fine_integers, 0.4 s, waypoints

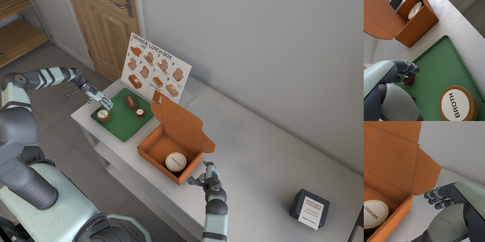R 480 -233 198, -6 58 -81, 99 11 0, 81, tips 12 -10 103, 18 89 104, 4 90 105, -11 90 102. L 481 410 102, -1 0 -100, -32 95 1, 81, tips 12 22 97, 18 -100 98, 4 -101 99, -11 -101 96. Base. Camera 111 -450 1166, 44 37 -82, 64 -77 0
48049,-23255,19838,-17500,-19572,-5632,8060,1225,-1047,10322,1761,8930,10415,379,8952,10536,-1073,8986,10224,48119,40967,10235,5018,-30929,-80,8060,1231,2174,9746,1804,-10028,9772,353,-10067,9884,-1087,-10077,9596,0,0,0

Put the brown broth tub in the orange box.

48048,-23272,19831,-17498,-19567,-5631,8060,1237,-990,10311,1751,8898,10404,385,8946,10542,-1067,8983,10228,47888,40822,6339,5024,-30924,-81,7932,1231,1574,10046,1803,-9407,10189,353,-9567,10284,-1086,-9455,9913,1,-8,2
